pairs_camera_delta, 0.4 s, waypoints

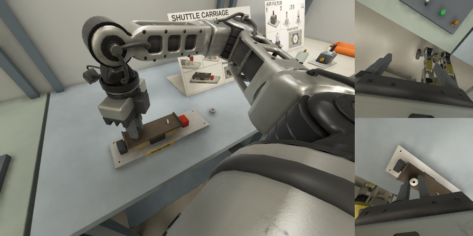R -108 30 360, 0 71 71, 21 -69 69, 21. L -398 237 31, -1 71 70, 72 -48 50, 110. Base. Head -44 45. Camera 345, 0 -71 -71

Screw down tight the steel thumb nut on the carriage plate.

R: position x=+0 y=+0 z=+0 rotation rx=+0.0 ry=+29.5 rz=+29.4 grip=-21 | L: position x=+0 y=+0 z=+0 | base forward=+0 left=+0 turn_left=+0.0 | head pan=+0.1 tilt=+0.0
